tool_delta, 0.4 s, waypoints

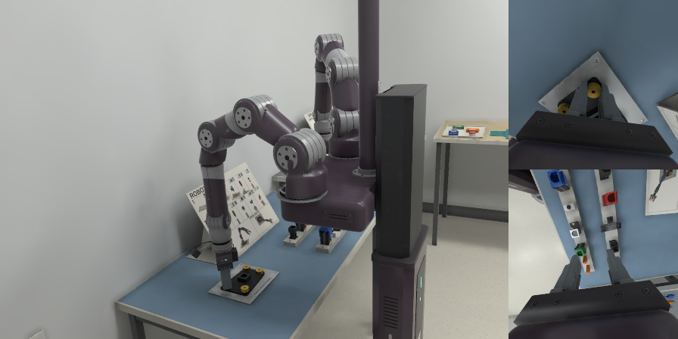R 243 508 1616, 0 100 -1, -85 0 53, 48. L -150 736 1202, 1 100 0, -18 0 98, 24. Base. Camera 762, -2 29 96, 100 8 0

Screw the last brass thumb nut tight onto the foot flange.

R500500500 L499500500500500502525 B500500500
